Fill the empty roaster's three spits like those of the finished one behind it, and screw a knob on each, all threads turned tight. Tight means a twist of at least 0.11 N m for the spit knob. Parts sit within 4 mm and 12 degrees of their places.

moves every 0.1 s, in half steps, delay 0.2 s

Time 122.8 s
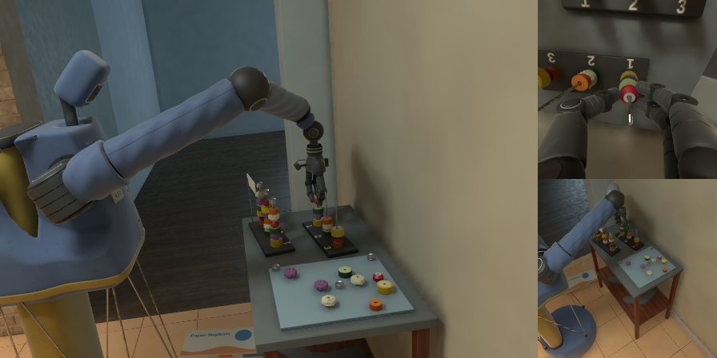C518 R534655654499600500475500597022t500478676i515522678m485522677e484533560

Rt500499500i500501500m500501500
Rt500498500i500502500m500502500
Rt500497499i500503499m500503499
Rt500496500i500504500m500504500
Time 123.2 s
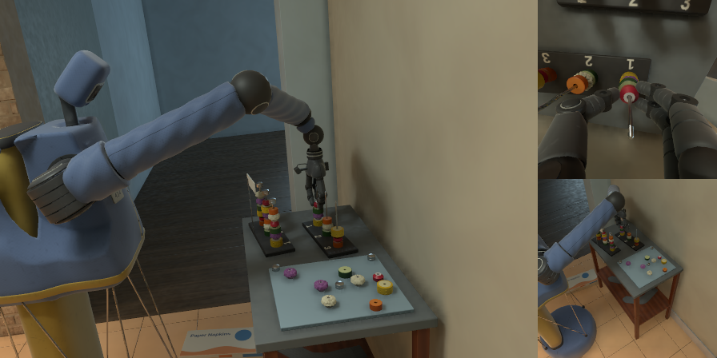C518 R534658654500600500475500597025t500476677i515523678m485523678e485535560

Rt500497500i500503500m500503500
Rt500497500m500502500
Ri500502500m500502500
Rt500498500
hold
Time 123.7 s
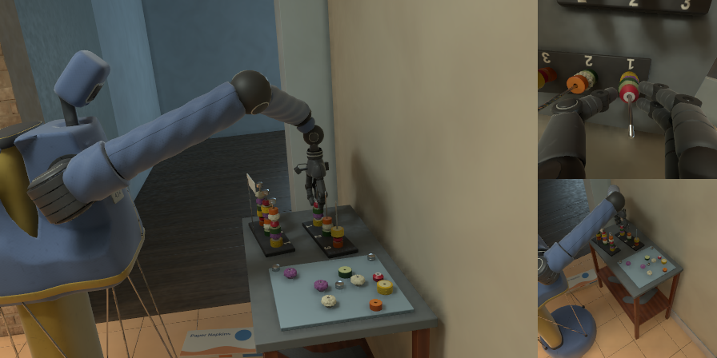C518 R534658654500600500475500597034t500471676i515527678m485527677e485535560

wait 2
R492474499
R488446499
R484418497e482456493
R476402496t500495500i500505500m500505500e477444490
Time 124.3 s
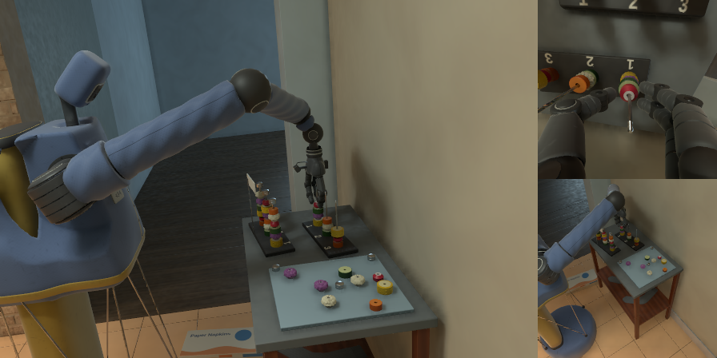C518 R534654654500600500475500597036t500470676i515528678m485528678e485534560

R463402487500500500500t500494500i500506500m500506500e476440476
R450416472
R435450455500500498500
R426482439
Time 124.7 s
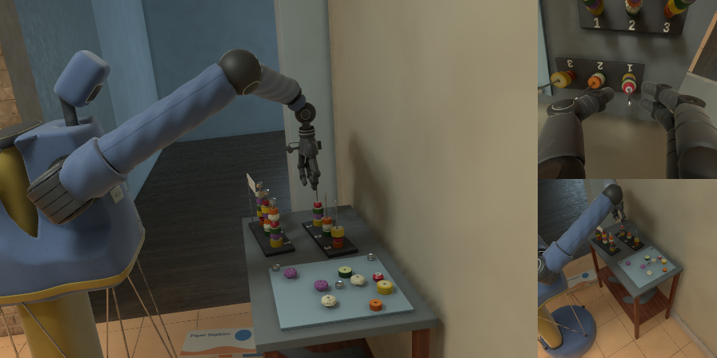C518 R527634651501600500475500597045t500466676i515533678m485533678e480521555

R435506419500500498500e506490406
R458518407500500498500e507496402
R483528401500500498500e507506402
R501532398e506516406
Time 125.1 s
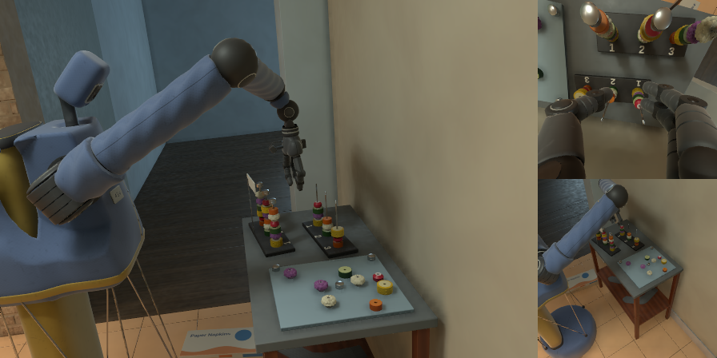C518 R514631636504600501475500597047t500465676i515534678m485534678e479514536

R509532398500500498500e506520410
R511532401e502518410
R509532400500500498500e498518414
R509532400e494520413
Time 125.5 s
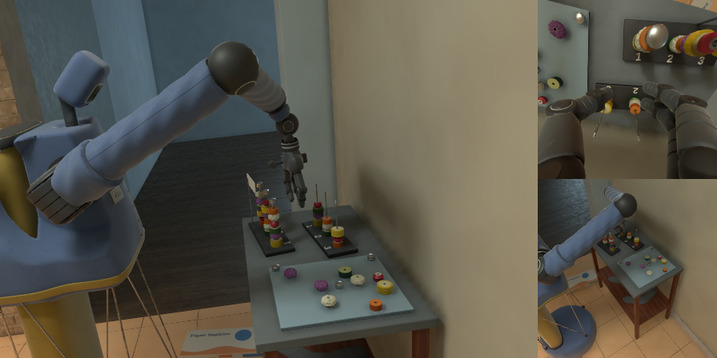C518 R515638613506600502475500597047t500465676i515534678m485534678e479516514

R509530400500500496500e492522413
R511530401e488522413
R511530401500500498500e486524415
R509532398498500496500e484528415
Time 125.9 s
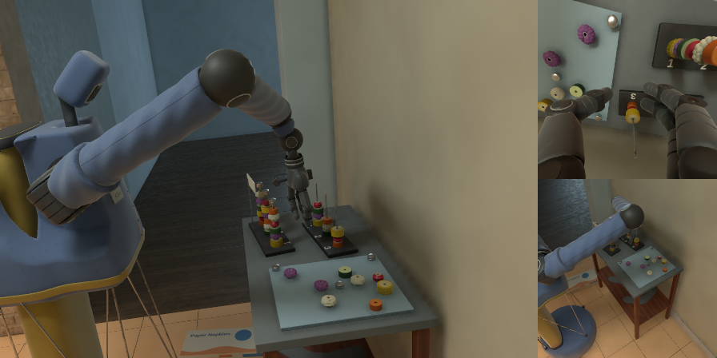C518 R517646590508600503475499597047t500465676i515534678m485534678e478519493

R509530398e480526414
R509530400500500496500e476526416
R511530401e472528416
R509530402500500496500e469528420
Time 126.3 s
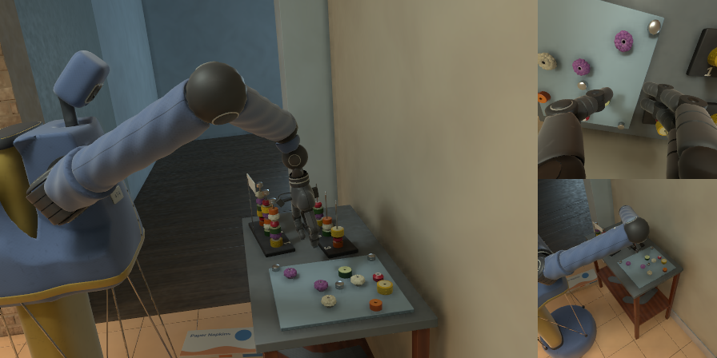C518 R521653567510599503475500597047t500465676i515534678m485534678e473524474

R508528410
R507522426e479544432
R504516448498502498500e488554443
R502508468e493538463
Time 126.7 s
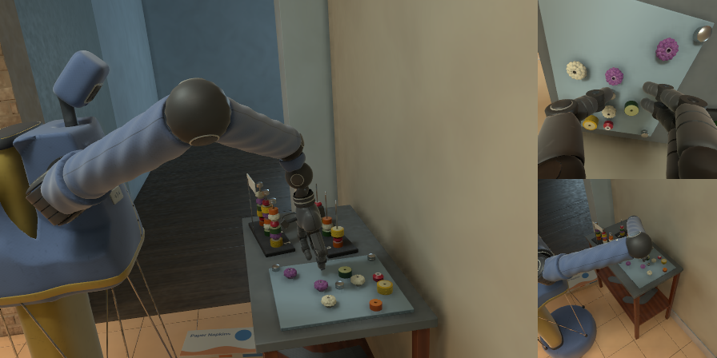C518 R523660546513599504475499597047t500465676i515534678m485534678e466530456

R501502486
R498498500
hold
hold
